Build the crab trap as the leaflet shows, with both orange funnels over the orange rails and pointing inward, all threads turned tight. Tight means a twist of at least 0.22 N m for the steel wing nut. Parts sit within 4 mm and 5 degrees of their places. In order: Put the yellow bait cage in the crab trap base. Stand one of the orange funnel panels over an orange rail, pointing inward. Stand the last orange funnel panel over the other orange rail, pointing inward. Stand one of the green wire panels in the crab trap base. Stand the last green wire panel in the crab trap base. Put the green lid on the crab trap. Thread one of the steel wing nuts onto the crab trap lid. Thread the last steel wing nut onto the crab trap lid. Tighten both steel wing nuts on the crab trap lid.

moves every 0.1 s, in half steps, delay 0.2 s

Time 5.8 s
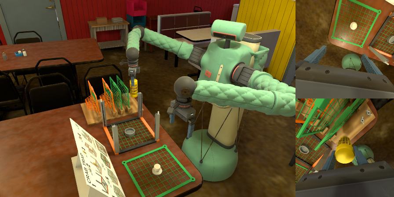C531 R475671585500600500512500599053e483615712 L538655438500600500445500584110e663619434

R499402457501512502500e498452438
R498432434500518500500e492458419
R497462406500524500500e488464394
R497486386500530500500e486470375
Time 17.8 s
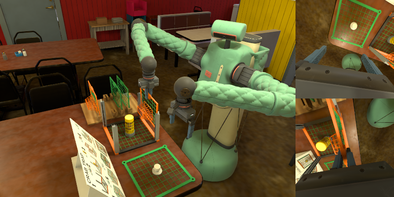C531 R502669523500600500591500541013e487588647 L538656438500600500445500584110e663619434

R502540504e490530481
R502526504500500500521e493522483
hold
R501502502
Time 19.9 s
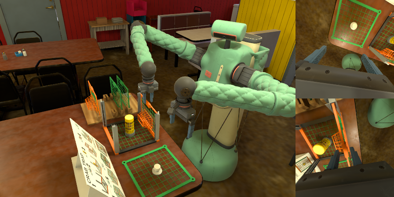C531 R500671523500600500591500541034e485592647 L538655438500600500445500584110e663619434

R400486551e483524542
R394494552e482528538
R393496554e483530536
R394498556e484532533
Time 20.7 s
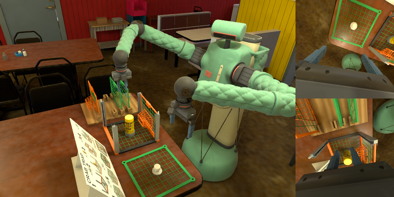C531 R458664544500600500591500541034e482596668 L538655438500600500445500584110e663619434

R395496554e489528505
R393498554e488530498
R393498554501498502500e489530494
R393498554e488530488
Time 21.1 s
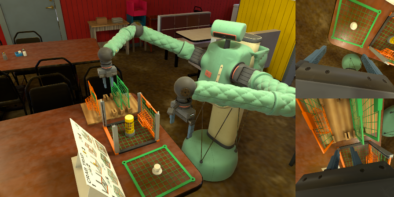C531 R434664555500600500591500542034e480600674 L538656438500600500445500584110e663619434

R400498551e490528481
R411502547e490526476
R440514532
R470522517
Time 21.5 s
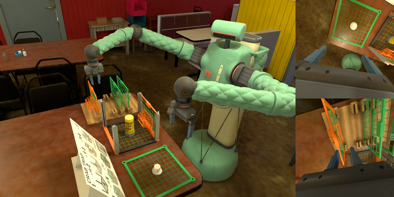C531 R411664566500600500591500542034e478605676 L538656438500600500445500584110e664619434

R490518507
R499510503
R503502501
hold
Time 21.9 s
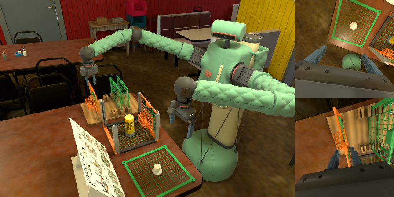C531 R405668569500600501591500542034e477608675 L538655438500600500445500584110e664619434

hold
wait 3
R503498501
hold
hold
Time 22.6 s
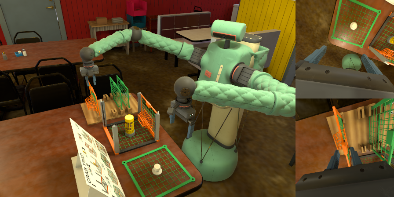C531 R405669569500600501591500542034e477608675 L538655438500600500445500584110e664619434

hold
R500516500500500496500
R499534498503500492500
R500544500
R503544501501500497500
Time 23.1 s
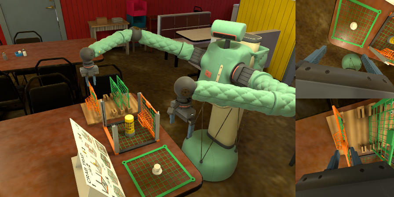C531 R405670569501600501591499542034e477609674 L538655438500600500445500584110e664619434

R503536503
R503524503500500500466
R502512504
hold
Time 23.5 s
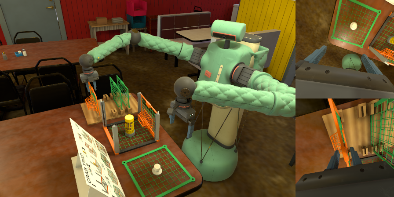C531 R405680569504600502591496542034e475614673 L538656438500600500445500584110e664619434

R501498502
R501494502
R501480502e501496478
R501456502
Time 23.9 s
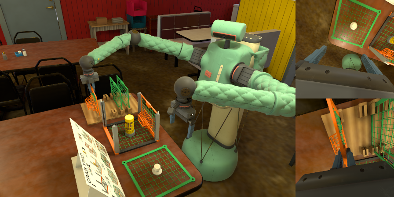C531 R405682569504600502591495542013e475615673 L538655438500600500445500584110e664619434

R500422500
R500400500498502501500
R504380494498508501500
R509376490501516502500e513460453
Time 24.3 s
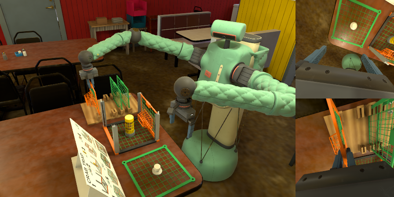C531 R405671568504600502591496542013e476611672 L538655438500600500445500584110e664619434

R516378476503532501500e520452439
R521386463501548502500e520454429
R529396446501568502500e522456419
R538412436503582501500
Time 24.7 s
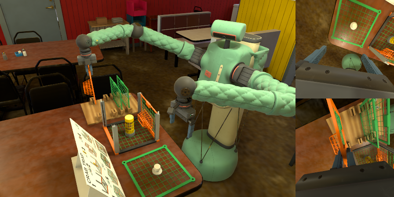C531 R407645564504600502597496524013e480600668 L538655438500600500445500584110e664619434

R541432428503588503500
R540452426502592504500
R540468426502594504500
R538480432501592502500e523488412
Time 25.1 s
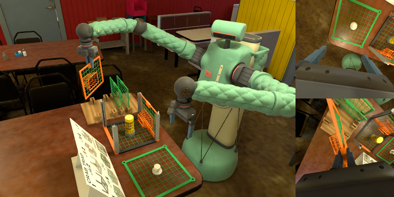C531 R415628549503600502593498463013e486589654 L538656438500600500445500584110e664619434

R541486428501596502500e525490411
R540490431501594502500e523498412
R541494428501594502500e524502409
R541498428501592502500e526506408
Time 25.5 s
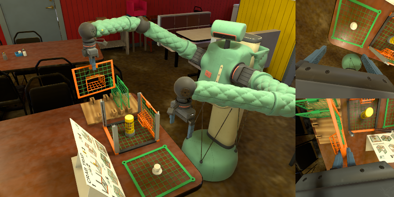C531 R423624532502600501546500411013e491583641 L538655438500600500445500584110e663619434

R539498429501592502500
R541496428501594502500
R540496431501592502500
R542496430499592503500
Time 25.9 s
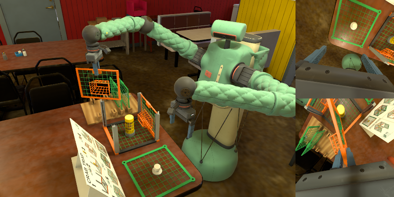C531 R432624516502600501476501403013e498580626 L538656438500600500445500584110e663619434

R539498433499588503500e523536410
R534500442500580500500e518544414
R522514460500558500500e506548432
R513520479500532500500e496548456
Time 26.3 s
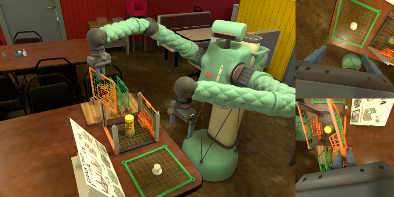C531 R440624500500600500421500439013e504580612 L538655438500600500445500584110e663619434

R506518498498512501500e490540472
R502508504
R502498506500500500500
hold
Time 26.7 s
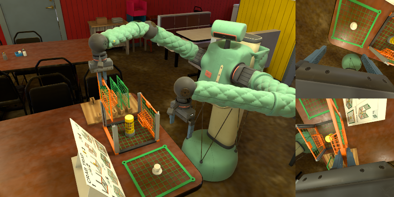C531 R442629495500600500409500458013e504584608 L538656438500600500445500584110e663619434

hold
hold
R502512506500502500500
R504526509
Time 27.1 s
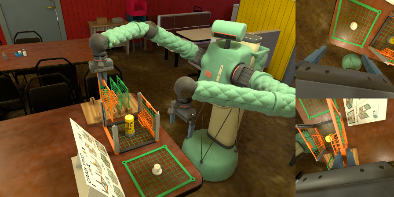C531 R443629495500600500409500458013e504584607 L538655437500600500445500584110e663619434

R503528507
R502526506
R502532504
R502542504
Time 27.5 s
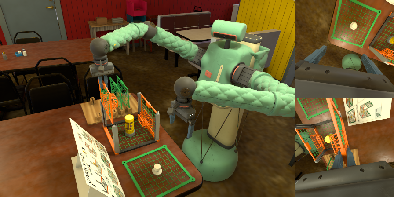C531 R443634495500600500409500459013e502585609 L538655438500600500445500584110e663619434

R502560504499500498500
R500580504
R498590505
R500590504
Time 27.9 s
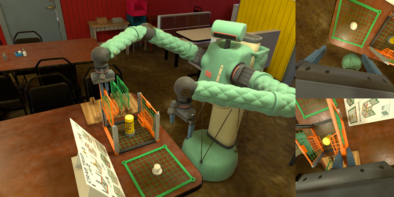C531 R443647495500600500409500458013e500588611 L538655438500600500445500584110e663619434

R503594503
R503592503e486554473
R502578504
R502560504e484558477
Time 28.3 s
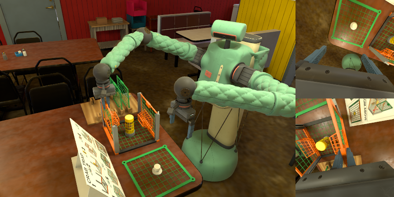C531 R443668495501600500409501459013e495595612 L538656438500600500445500584110e663619434

R500540504e481560482
R500526504500502500521e488552481
R502510504
R502500504500500500500
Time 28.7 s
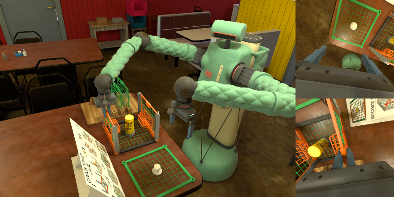C531 R443681495501600500409501459013e491602612 L538656438500600500445500584110e663619434

hold
R501498502
hold
hold
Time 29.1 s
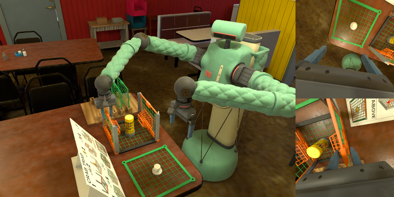C531 R443682495501600500409501459034e490604613 L538655438500600500445500584110e663619434

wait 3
R502496504
hold
hold
R502470504
R501444508
